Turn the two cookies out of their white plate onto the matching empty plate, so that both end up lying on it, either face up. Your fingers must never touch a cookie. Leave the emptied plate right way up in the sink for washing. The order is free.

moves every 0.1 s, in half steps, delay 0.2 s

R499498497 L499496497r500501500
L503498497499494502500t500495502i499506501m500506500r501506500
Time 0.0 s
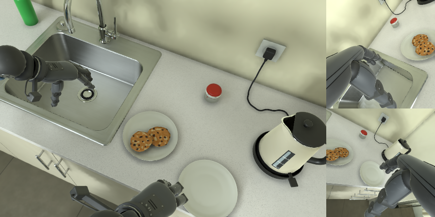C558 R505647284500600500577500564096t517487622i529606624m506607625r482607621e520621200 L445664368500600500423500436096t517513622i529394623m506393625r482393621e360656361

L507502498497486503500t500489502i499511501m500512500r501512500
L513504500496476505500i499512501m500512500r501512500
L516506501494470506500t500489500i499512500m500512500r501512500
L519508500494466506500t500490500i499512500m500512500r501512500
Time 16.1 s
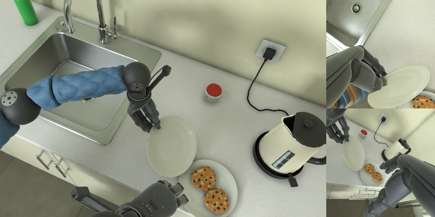C558 R505647283500600500577500564096t517487622i529606624m506607625r482607621e520621200 L507680352552574456553432449000t517464623i524449624m506450624r488456619e421642341

L429490537494480494500e429504548
L415494545494476494500r500501499e412504549
L410498548494474492500
L408504549494472492500
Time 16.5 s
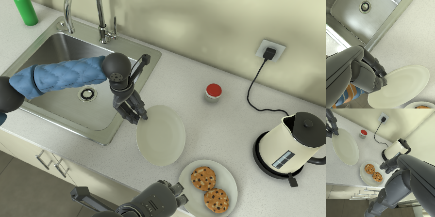C558 R505647284500600500577500564096t517487622i529606624m506607625r482607621e520621200 L495678360560571462558429459000t517464623i524449624m506450624r488456619e409643350

L410504550494472492500
L410508550494472492500
L411512551494472492500
L411514552494472492500e411516508
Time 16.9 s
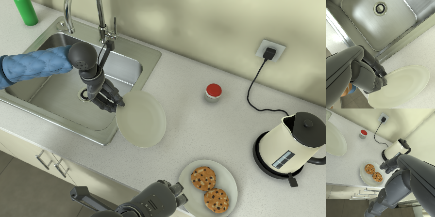C558 R505647284500600500577500564096t517487622i529606624m506607625r482607621e520622200 L474680373572565475561424476000t517464623i524449624m506450624r488456618e382647360

L413516553496472492500
L415516554499474491500
L419522553499474491500
L421526554499474491500
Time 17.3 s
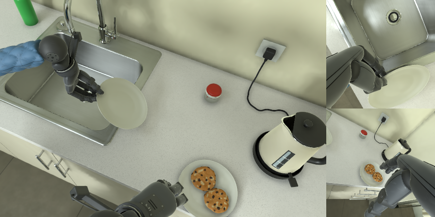C558 R505647284500600500577500564096t517487622i529606624m506607625r482607621e520621200 L455684386579561489560420491000t517464623i524449624m506450625r488456618e362651361

L423530554499474491500
L427538554499474491500
L432546553501476492500
L442558548501480492500
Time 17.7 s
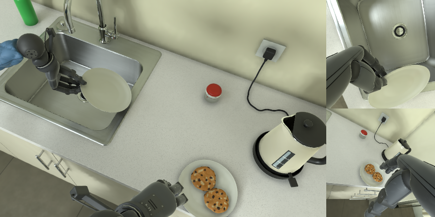C558 R505647284500600500577500564096t517487622i529606624m506607625r482607621e520622200 L440691397583556503556417502000t517464623i524449624m506450625r488456618e350655359

L450570542500482494500r500501500
L464582532501486496500e487514496
L475590523501490496500e496514499
L485594512501494496500e504518501
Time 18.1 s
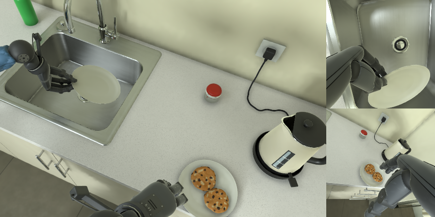C558 R505647284500600500577500564096t517487622i529606624m506607625r482607621e520622200 L428705408583553515552415510000t517464623i524449624m506450625r488456619e341659356

L490596505
L496584501
L499570497
L499556497
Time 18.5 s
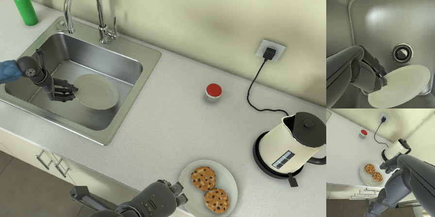C558 R505647284500600500577500564096t517487622i529606624m506607625r482607621e520621200 L426729412583552518551415512000t517464623i524449624m506450625r488456619e342664356

L499546496
L499534496500498506500
L499528496497498516500
L501526498496500520500
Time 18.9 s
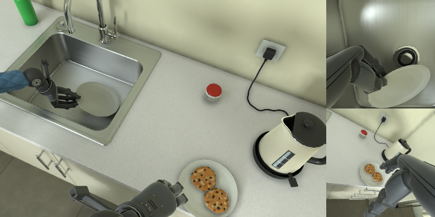C558 R505647284500600500577500564096t517487622i529606624m506607625r482607621e520621200 L426741412582554518552416512000t517464623i524449624m506450625r488456619e345668357

L503528499496500520500
L503528499497500520500
L501528496497500522500e553506511
L501524496494500525500t502474488i499514494m500509495
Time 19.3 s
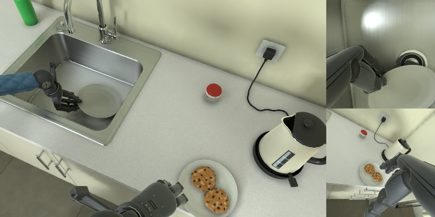C558 R505647284500600500577500564096t517487622i529606624m506607625r482607621e520621200 L426747412574565516563424515000t517463623i524448624m506450625r488455619e351669359

L503520499493500527500
L503516499496500526500
L503510497497500520500r500505497
L501502496498500512500
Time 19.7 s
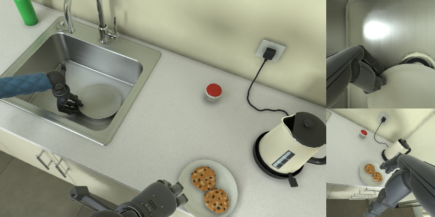C558 R505647284500600500577500564096t517487622i529606624m506607625r482607621e520621200 L426754412559580513578440518000t516462622i524448625m506450625r487453620e365671361

hold
L497496497499498502500
hold
hold
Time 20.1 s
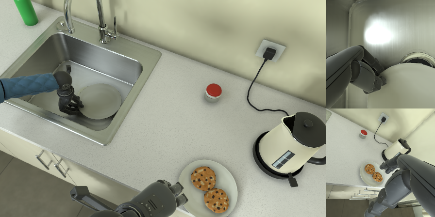C558 R505647284500600500577500564096t517487622i529606624m506607625r482607621e520621200 L426755412555583512581444518000t516462622i524447625m506449625r487452620e368672361

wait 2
L501494498499500504500t501487495i499508497m500505497r500503498
L501492498497500508500t500501500i500501500m500501500r500501500
L501490496497500509500i500499500m500499500r500499500
L497488497499500510500
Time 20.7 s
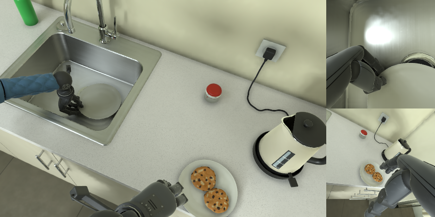C558 R505647284500600500577500564096t517487622i529606624m506607625r482607621e520621200 L426755412554583512581445519000t516462622i524447625m506449625r487452620e369672361

L493486496t500500499i500500499m500499499
L491484495
L485482493t500506500i501491500m500493499r500497498
L483476494t500506501i501493499m500492499r499490500
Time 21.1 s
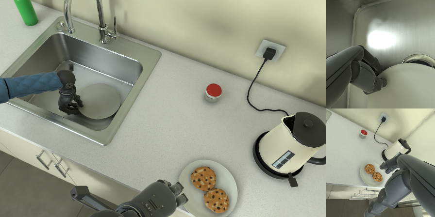C558 R505647284500600500577500564096t517487622i529606624m506607625r482607621e520621200 L425754412549587511585450519001t517464622i524445625m506447626r487450621e371671361

L483464494t500510501i501487499m500489499r499486500
L485450493t500505501i501494499m500494500
L485428493499500497500t500509501i501493500m500491500r499490501
L487410496499500496500t500506501i500498501m500495501
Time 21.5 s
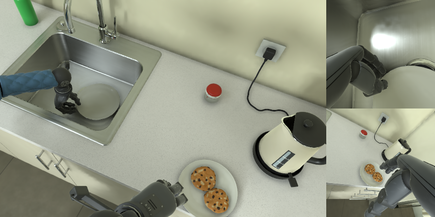C558 R505647284500600500577500564096t517487622i529606624m506607625r482607621e520621200 L422749411549587511584450519016t517470623i525437624m506439624r486442620e366668361

L487400496501500496500t500510501i501494501m500491501r499490501
L489400494501500496500t500504500i500498500m500497500r500496500e475466498
L491400495502500494500t500507500i501494500m500493500r499493500e478462497
L495402496502500494500t500502500i500498500m500498500r500498500
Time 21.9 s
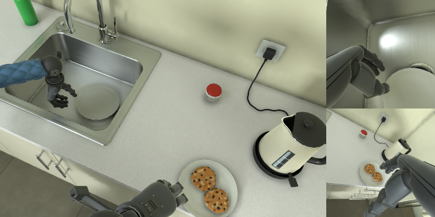C558 R505647284500600500577500564096t517487622i529606624m506607625r482607621e520621200 L419731410551585512583448519033t517479624i526430625m506430625r485431621e358662361

L495416496t500507500i501494500m500494500r499493500
L497436497499500497500t500510500i501491500m500491500r499490500
L499462496t500507500i501491500
L499486496501500498500t500502500
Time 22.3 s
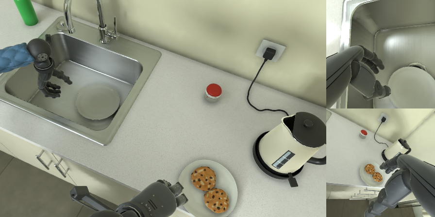C558 R505647284500600500577500564096t517487622i529606624m506607625r482607621e520621200 L418710410554584513581445519047t516487624i526423625m506423625r485423621e353655360

L499496497
hold
hold
hold
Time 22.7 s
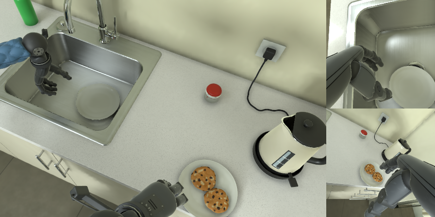C558 R505647284500600500577500564096t517487622i529606624m506607625r482607621e520621200 L417707410555583512581444519058t516491624i527416625m506416625r484416621e352654359

hold
hold
hold
hold
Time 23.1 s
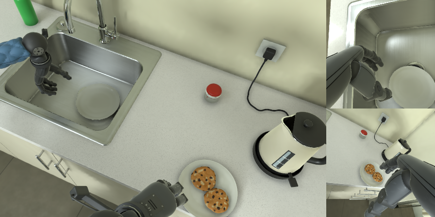C558 R505647284500600500577500564096t517487622i529606624m506607625r482607621e520621200 L417707410555583512581444519058t516491624i527416625m506416625r484416621e352654359

hold
hold
hold
hold
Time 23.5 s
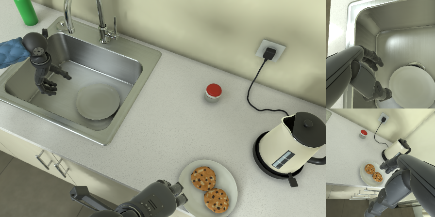C558 R505647284500600500577500564096t517487622i529606624m506607625r482607621e520621200 L417707410555583512581444519058t516491624i527416625m506416625r484416621e352654359

done
